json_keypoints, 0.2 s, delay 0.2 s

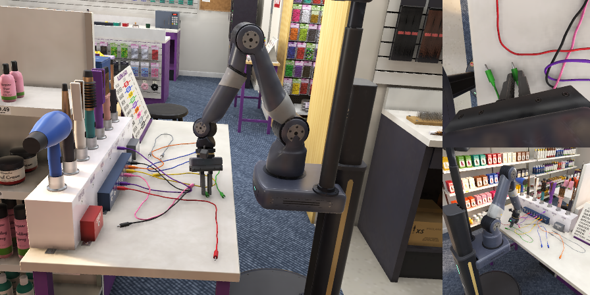R 352 130 15, -9 33 -94, 97 26 0, 11. Base. Camera 350 1421 661, -3 -94 -35, -100 0 7
{"arm": {"points": [362.3, 91.0, 127.6, 337.1, 126.1, 14.6, 366.7, 134.1, 14.7]}, "base": [0.0, 0.0, 0.000]}

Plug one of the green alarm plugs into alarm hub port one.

{"arm": {"points": [369.8, 67.1, 153.4, 350.7, 104.2, 40.5, 370.2, 108.8, 40.5]}}
